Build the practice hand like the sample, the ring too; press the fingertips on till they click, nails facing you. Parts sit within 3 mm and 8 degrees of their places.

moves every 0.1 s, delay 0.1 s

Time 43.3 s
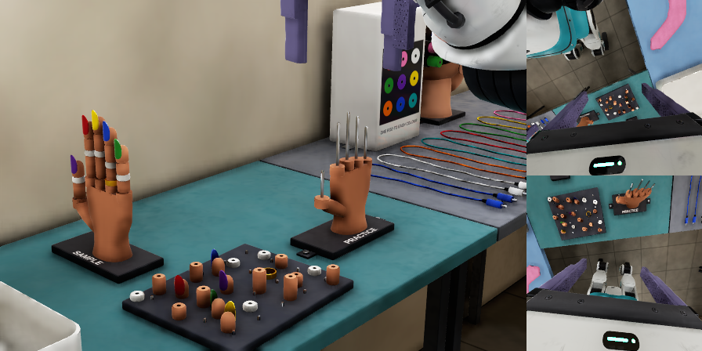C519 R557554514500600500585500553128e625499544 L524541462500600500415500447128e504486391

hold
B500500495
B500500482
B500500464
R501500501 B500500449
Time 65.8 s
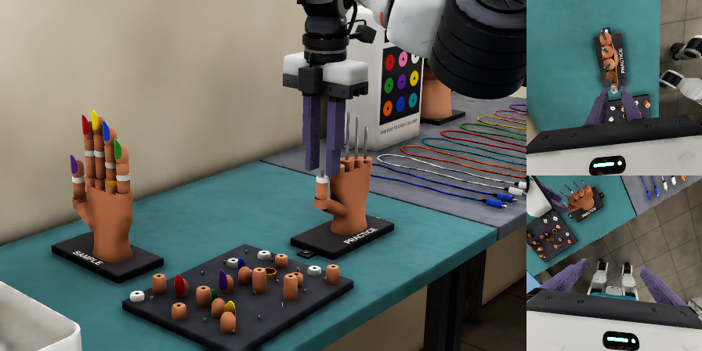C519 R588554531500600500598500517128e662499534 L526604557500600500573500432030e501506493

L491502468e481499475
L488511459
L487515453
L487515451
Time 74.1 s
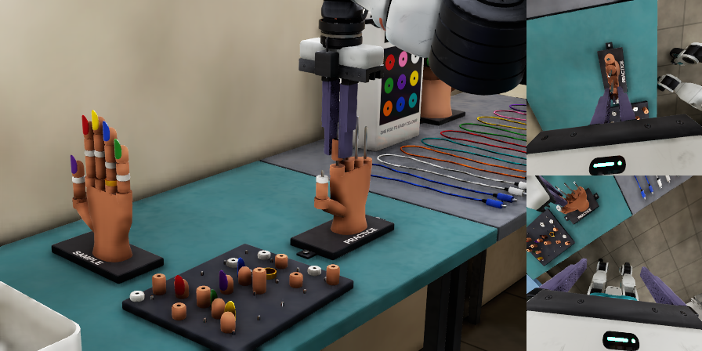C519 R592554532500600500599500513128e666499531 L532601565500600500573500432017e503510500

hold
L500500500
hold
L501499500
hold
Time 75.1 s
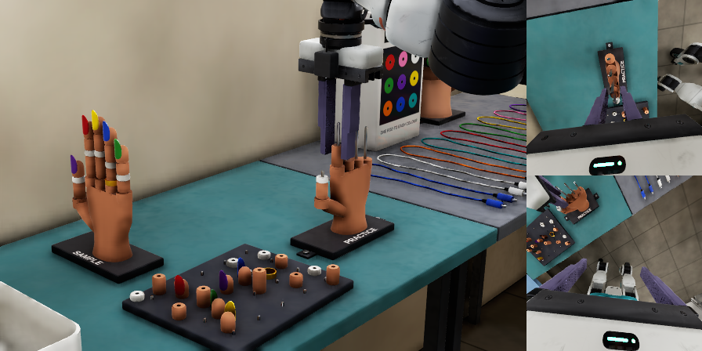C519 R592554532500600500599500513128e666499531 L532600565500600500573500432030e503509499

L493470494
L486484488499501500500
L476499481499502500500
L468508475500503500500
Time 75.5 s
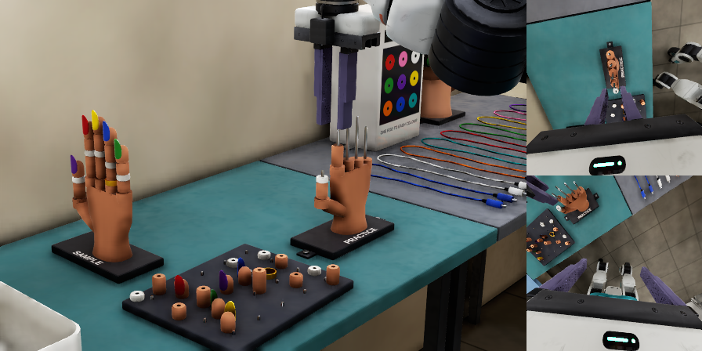C519 R592554532500600500599500513128e666499531 L529588563500600500573500431030e501504495

L463514470500504500500
L459516467500505500500e477505466
L458518466499505500500
L459517466499506500500
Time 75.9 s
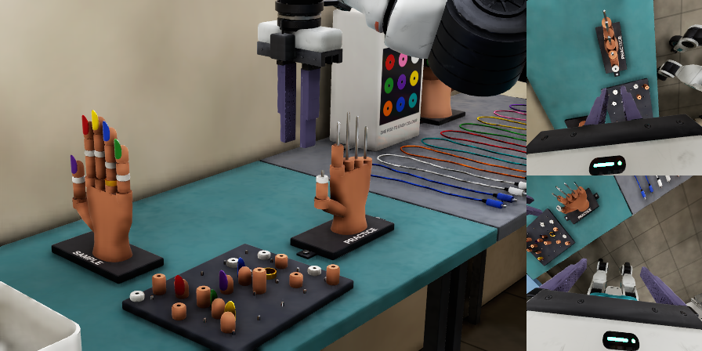C519 R592554532500600500599500513128e666499532 L513593550500600501569500427030e490506481

L459517467500506501500
L458517467500506501500
L458517466499506500500
L459517466499507500500
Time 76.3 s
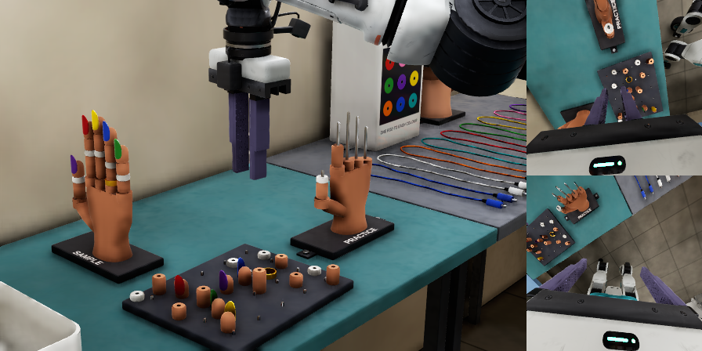C519 R592554532500600500599500513128e666499532 L495600536500600501562500421030e481514464

L459517467500506501500
L458517467500506501500
L458517467499505501500
L460519467499505501500
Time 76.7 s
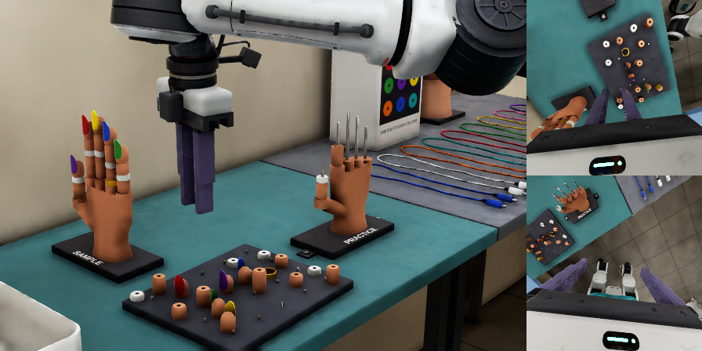C519 R592554532500600500599500513128e666499532 L477608522501600501554500416030e477526447

L464523471499504501500
L470526476500502500500
L481523485500501501500
L491519493
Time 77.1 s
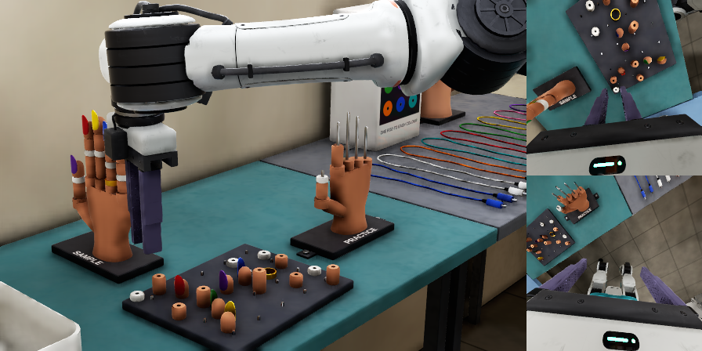C519 R592554532500600500599500513128e666499532 L461617509501600501549500413030e477539437

L497510499
Le498493503
L500500500500500500500
hold
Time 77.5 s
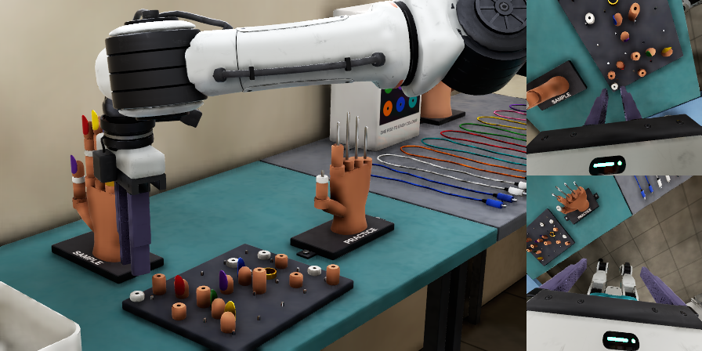C519 R592554532500600500599500513128e666499532 L459623508500600500549500413030e477539437

hold
hold
hold
L500500499 B500500499
R501500500 L500500498 B500500497
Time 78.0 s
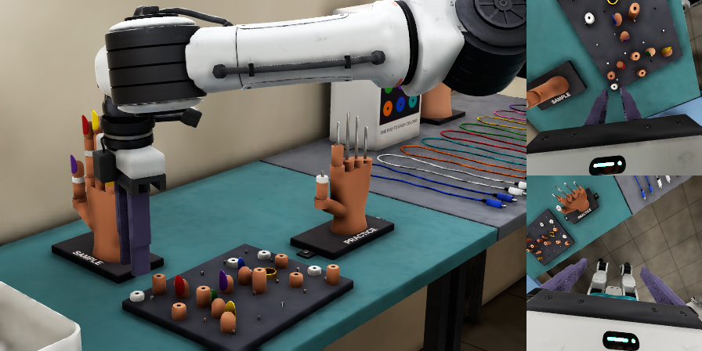C519 R592554532500600500599500513128e666499531 L459623508500600500548500413030e477538436

R502500501500501500500 L499499497500499500500 B500500494
R504500501 L498499496 B500500491
R504500501500501500500 L498500494500499500500 B500500487
R504500501500501500500 L497501492500499500500 B500500485
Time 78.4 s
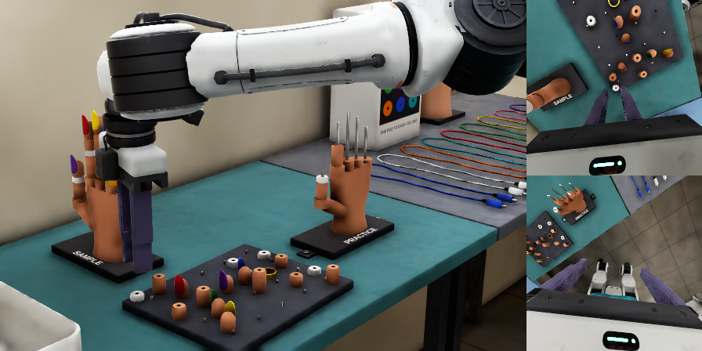C519 R595554533500600500600500510128e668499531 L460622509500600500548500412030e477540437

R504500501500501500500 L495500489500498500500 B500500483
R504500501500501500500 L494500486500497500500 B500500481
R504500501500501500500 L494500483499497500500 B500500479
R503500500500501500500 L493500482499497500500 B500500478
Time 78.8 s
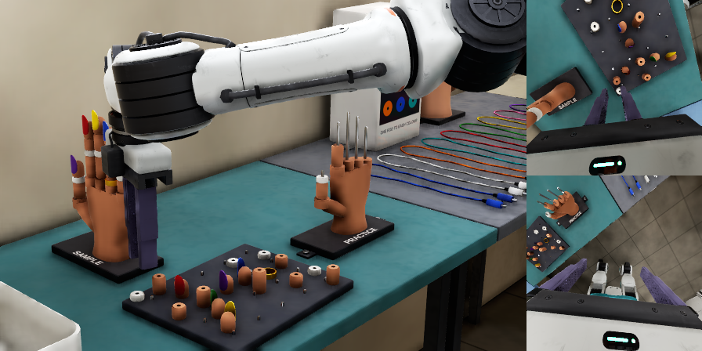C519 R601554534500600500600500503128e674499528 L461622513500600500546500411030e478545440

R502500500 L491500480500496500500 B500500477
R501500500 L490501479500496500500 B500500478
L491501478500496500500 B500500478
L491500478500496500500 B500500479
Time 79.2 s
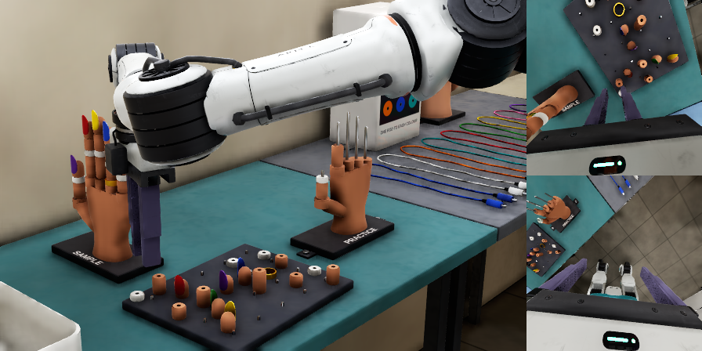C519 R609554535500600500600500495128e681499524 L462623515500600500545500410030e481551442

R499500500 L491500478499496500500 B500500481
R498500500 L491500479499496500500 B500500483
R497500500 L491500480500496500500 B500500485
R497500500500499500500 L492500482500497501500 B500500487
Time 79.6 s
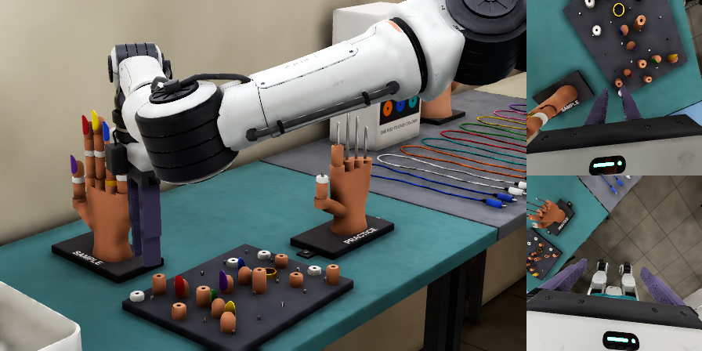C519 R613554535500600500599500490128e685499520 L462622514501600500545500411030e483556442

R497500500 L493501485500497501500 B500500490
R496500500500499500500 L495501488 B500500493
R495500500500498500500 L495500489499498500500
R495500499 L496500491
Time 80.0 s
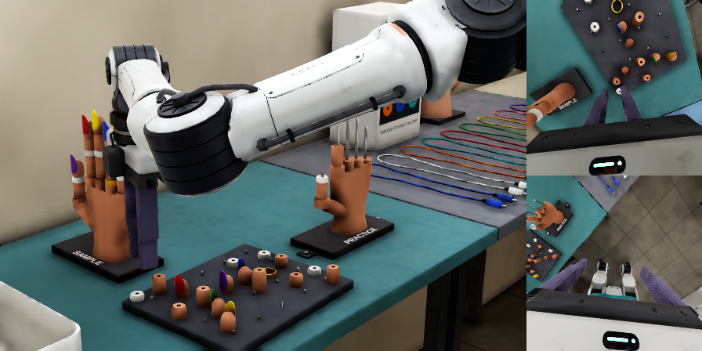C519 R614554535500600500599500489128e687499518 L461623512500600500546500411030e485558441

R496500500500499500500 L497500493500499500500
L498500496
R499500500 L499500498500499500500
hold
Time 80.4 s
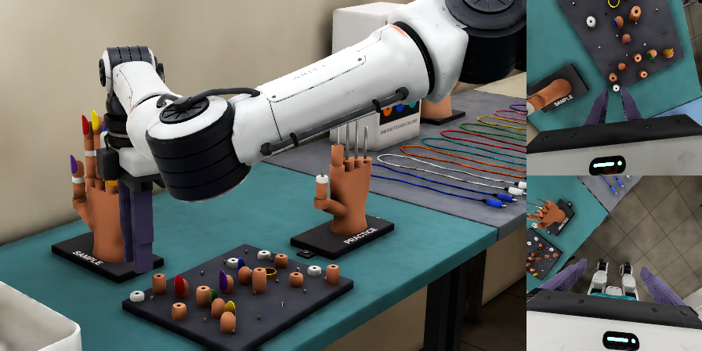C519 R613554535500600500600500490128e685499518 L459622509500600500547500412030e486559439

hold
L500501500
L499506497
L498511495500499500500
L499518496
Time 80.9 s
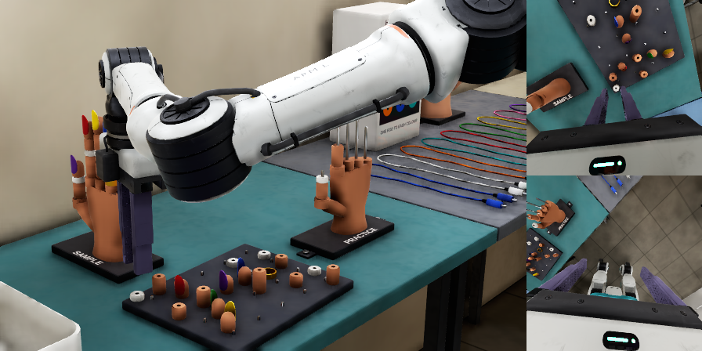C519 R613554535500600500600500490128e685499518 L459623509500600500548500412030e486559439

L500522498
L500521500
L499516500
L500508500
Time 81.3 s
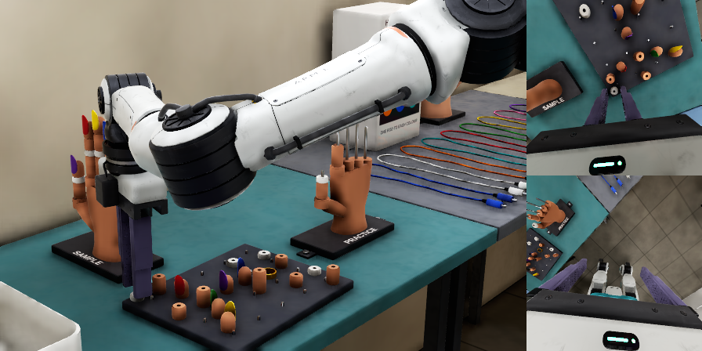C519 R613554535500600500600500490128e685499518 L459632508500600500549500413030e487561438

L500502500
hold
L500500501500500500470
hold
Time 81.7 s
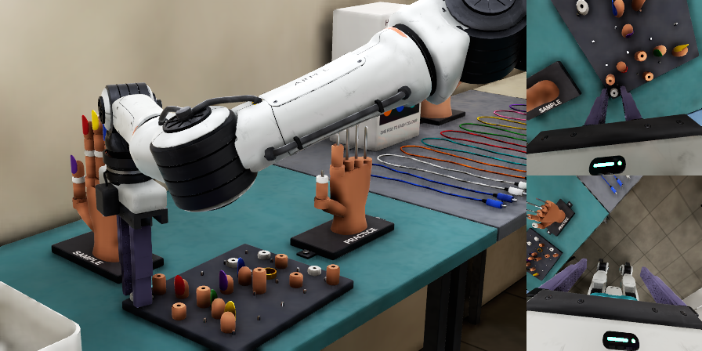C519 R613554535500600500600500490128e685499518 L459634508500600500549500413030e487561438

L500500500
hold
hold
hold
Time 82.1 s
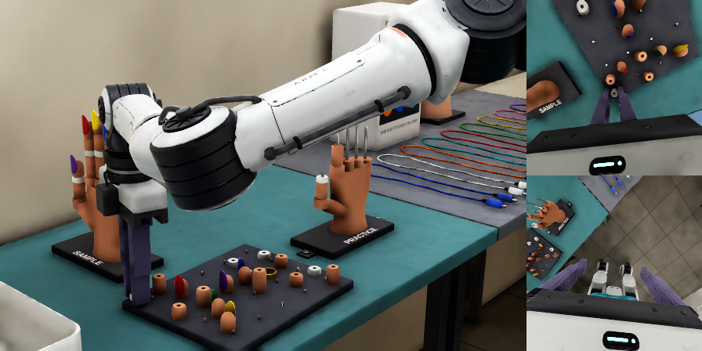C519 R613554535500600500600500490128e685499518 L459634508500600500549500413018e487561438

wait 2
L500493500
L501484500
L505473503
L510464508
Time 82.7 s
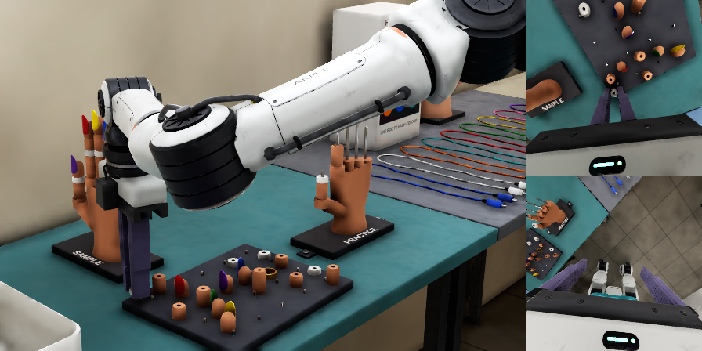C519 R613554535500600500600500490128e685499518 L459631508500600500549500413018e487561438

L519463516500499500500
L529468524500497499500
L535473529500496499500
L537477530500496499500
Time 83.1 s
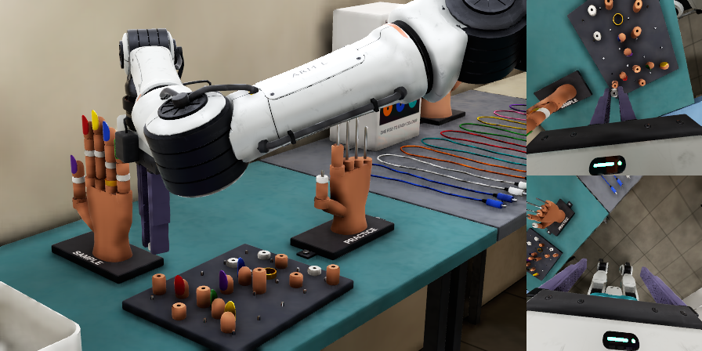C519 R613554535500600500600500490128e685499518 L467616514500600500551501414018e485558442

L538479530500495500500
L538479530500494500500
L538478530500494499500
L538478530500494499500
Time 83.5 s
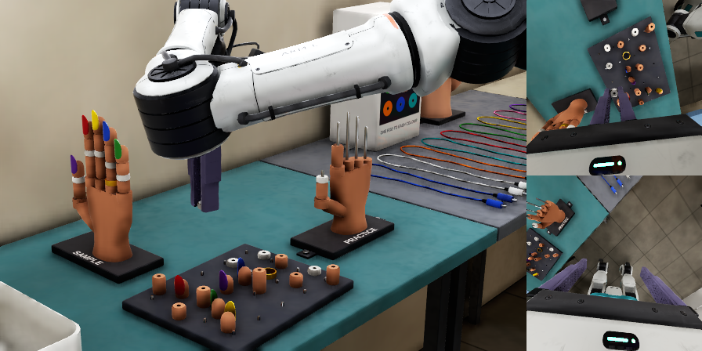C519 R613554535500600500600500490128e685499518 L484606527499600500557500418018e481551453

L538478531501494499500
L538478531501494499500
L538478530501494499500
L537479531501494499500
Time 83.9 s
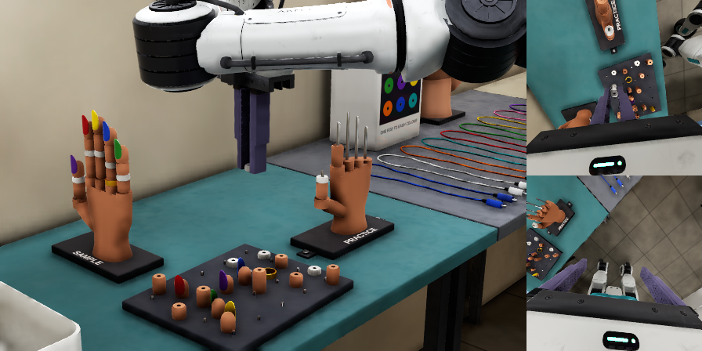C519 R613554535500600500600500490128e685499518 L500597540499600500564500423018e479537469

L537479531500494499500
L538478531500495499500e516464539
L538479531501496499500
L537483530501497499500
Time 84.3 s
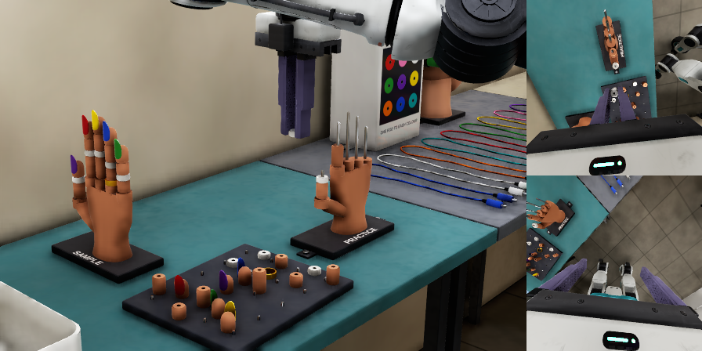C519 R613554535500600500600500490128e685499518 L517587553500600499570500429018e485518486

L532490526501498500500
L525498520
L514507512
L505513505
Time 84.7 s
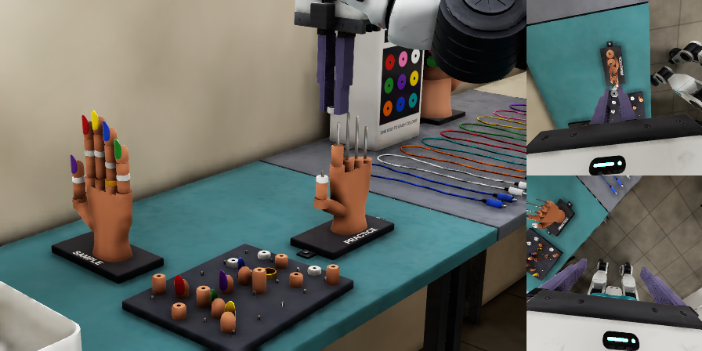C519 R613554535500600500600500490128e685499518 L531583564499600500573500431018e494509499

L501513501e501500501
L500509500e501497500
L500504500e501497500
hold
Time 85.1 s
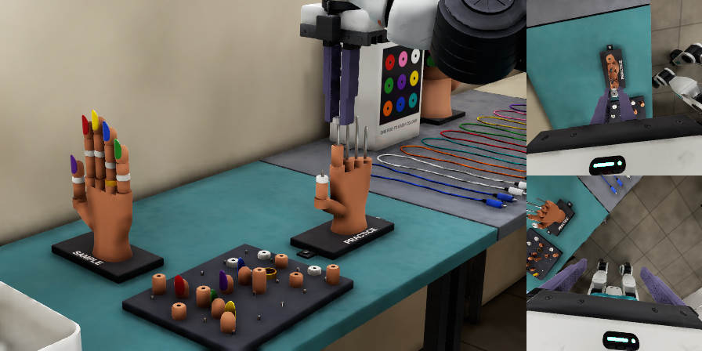C519 R613554535500600500600500490128e685499518 L532587565500600500573500431018e495508501

hold
hold
L500508500
L500516500
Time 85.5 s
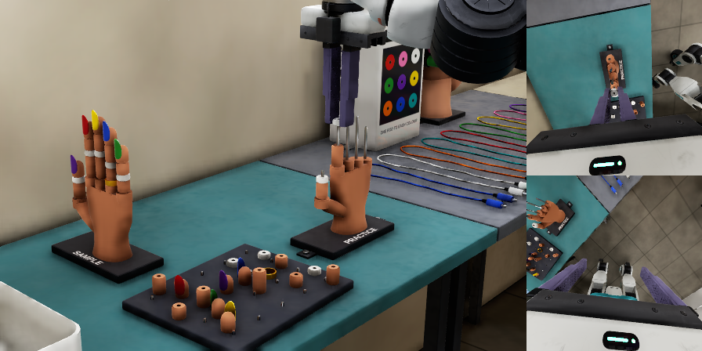C519 R613554535500600500600500490128e685499518 L532588565500600500573500431018e495508501

L500520500
L500518500500499500512e503498503
L500510500e504494502
L500502500
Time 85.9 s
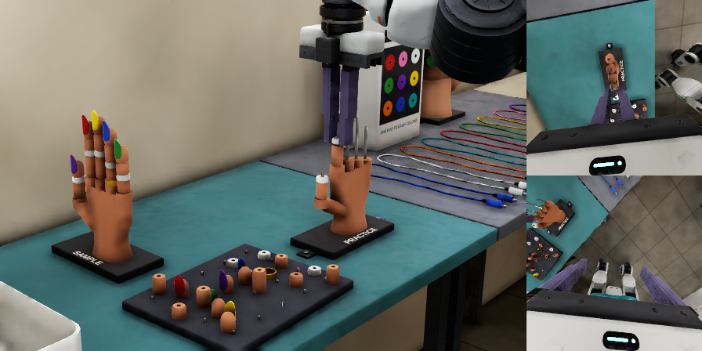C519 R613554535500600500599500490128e685499518 L532596565500600500573500432018e496509502

hold
hold
hold
L500493500
L499486499
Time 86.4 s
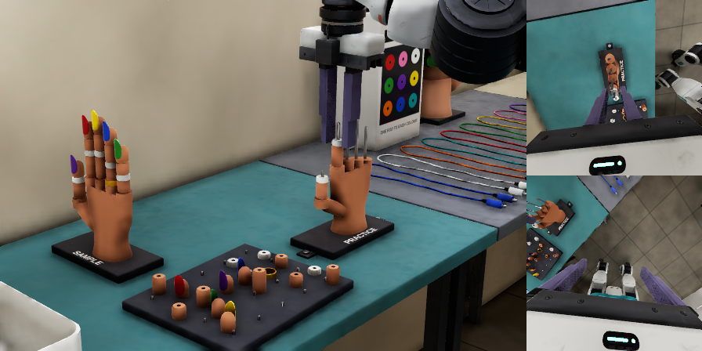C519 R613554535500600500600500490128e685499518 L532596565500600500573500432030e497508502

L497481496
L495480492
L491491487
L487505482
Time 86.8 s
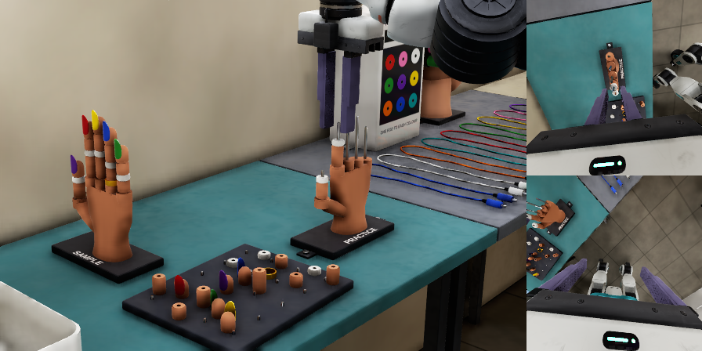C519 R613554535500600500600500490128e685499518 L531589563500600500573500432030e495506499

L482519475
L479527470
L477532467e477536466
L476533467
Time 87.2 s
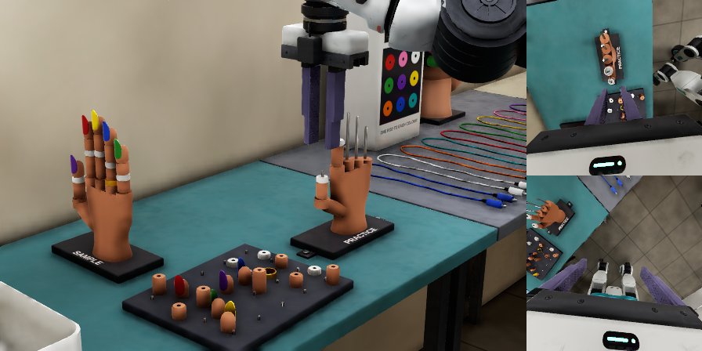C519 R613554535500600500600500490128e685499518 L524595553500600500573500432030e487513489

L477533467
L478534468
L481535473
L486534480
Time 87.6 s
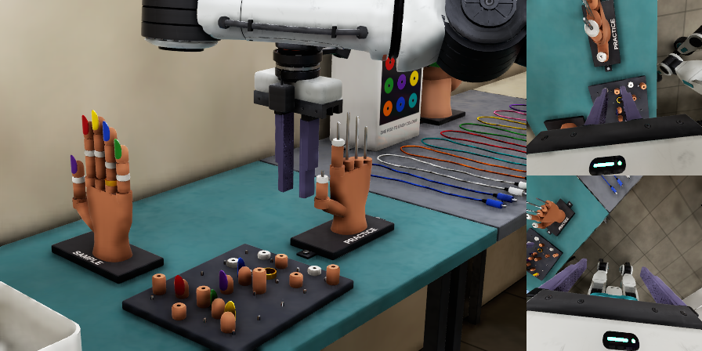C519 R613554535500600500600500490128e685499518 L514610539500600501573500432030e480534472

L492528488
L496519495
L499509499
L500502500
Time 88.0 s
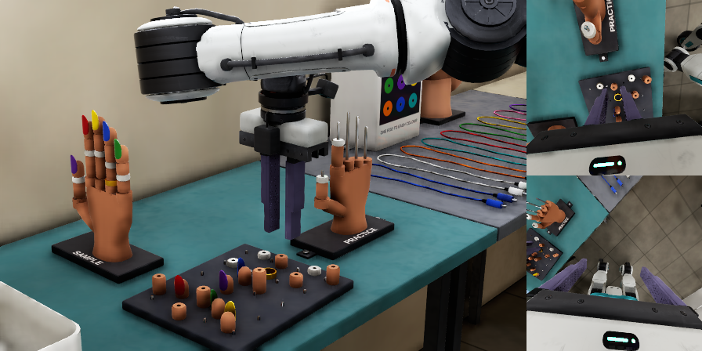C519 R613554535500600500599500490128e685499518 L509622533500600500573500432030e480543465

hold
hold
L500505500
L500511500
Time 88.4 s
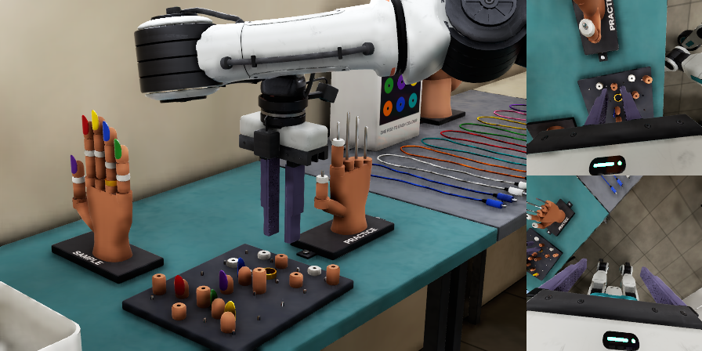C519 R613554535500600500600500490128e685499518 L509622533500600500573500432030e480543465

L500517500
L500519501
L500518501
L500513500
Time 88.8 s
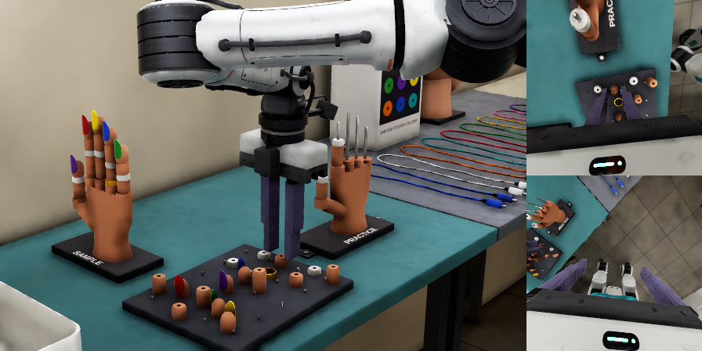C519 R613554535500600500600500490128e685499518 L509630534500600500573500432030e479539468

L500507500
hold
hold
L500500500500500500471
hold
